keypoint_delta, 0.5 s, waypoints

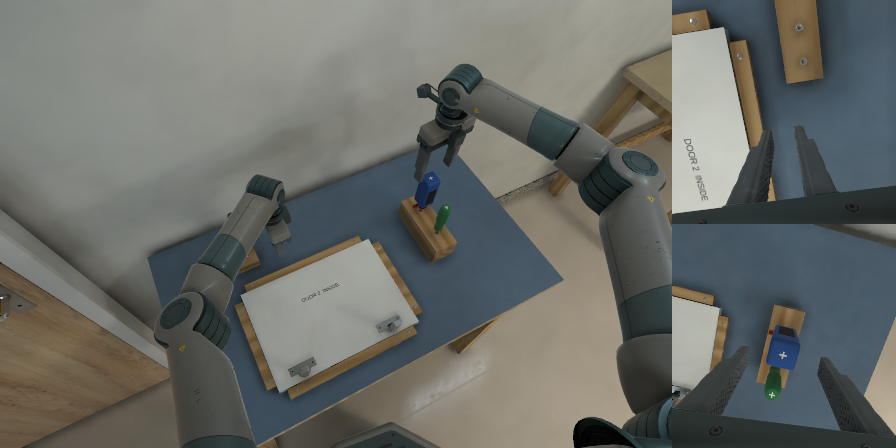R 255 822 666, 0 100 0, 85 0 53, 85. L -152 1008 536, 0 100 0, -45 0 89, 26. Base. Camera 1086, 1 85 52, 100 -1 0

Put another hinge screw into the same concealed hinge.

R499500500 L408511496500500500500500500 B500500500
